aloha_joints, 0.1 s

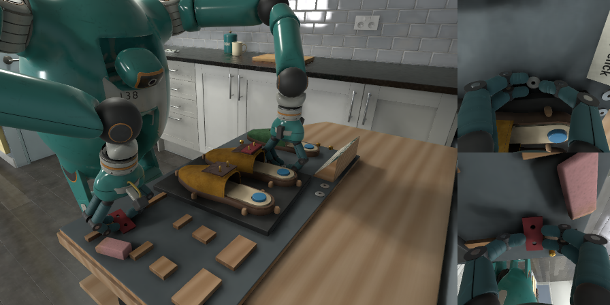R joints 75 69 -86 115 -87 73 -23, 331 -236 819, -26 3 -96, -13 -99 0, 22, tips 0 -20 129, 12 19 130, -12 19 130. L joints 97 47 -108 88 -81 56 51, 493 167 811, -1 -1 -100, 100 -10 -1, 14, tips 0 16 130, 12 -16 131, -12 -15 131. Torso joints 477. Base. Camera 778 -489 1192, -53 73 -43, 81 58 0
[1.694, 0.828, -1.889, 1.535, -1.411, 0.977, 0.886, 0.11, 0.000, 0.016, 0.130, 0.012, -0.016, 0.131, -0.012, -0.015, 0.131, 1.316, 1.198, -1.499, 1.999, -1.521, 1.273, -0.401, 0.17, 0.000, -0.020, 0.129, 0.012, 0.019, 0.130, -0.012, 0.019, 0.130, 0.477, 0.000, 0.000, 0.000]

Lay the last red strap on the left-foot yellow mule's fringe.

[1.693, 0.827, -1.889, 1.534, -1.410, 0.977, 0.884, 0.06, 0.000, 0.013, 0.130, 0.012, -0.011, 0.131, -0.012, -0.010, 0.131, 1.325, 1.206, -1.492, 2.009, -1.512, 1.281, -0.398, 0.14, 0.000, -0.018, 0.128, 0.012, 0.018, 0.130, -0.012, 0.018, 0.129, 0.477, 0.000, 0.000, 0.000]
